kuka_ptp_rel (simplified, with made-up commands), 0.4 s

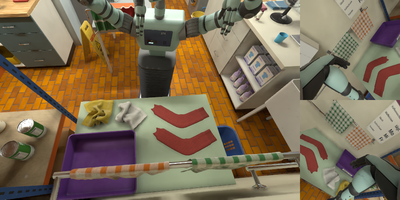R joints 144 61 -69 107 -116 128 -145, 327 -77 1337, 0 1 -100, 100 0 0, 81, tips 13 -10 103, 18 89 104, 3 90 105. L joints 141 80 -70 90 157 -139 97, 385 249 1407, 1 0 -100, -100 0 -1, 81, tips 13 10 103, 18 -89 104, 3 -89 105. Torso joints 241. Base. Camera 934 17 1716, -50 -4 -86, -10 100 1

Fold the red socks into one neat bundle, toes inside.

R: PTP_REL {A1 0.39, A2 1.13, A3 0.57, A4 1.19, A5 0.40, A6 0.47, A7 0.21}
L: PTP_REL {A1 1.51, A2 -0.12, A3 -0.62, A4 0.73, A5 1.10, A6 -0.64, A7 1.50}
SET_base({forward 77.4, left 54.9, turn_left 6.34})
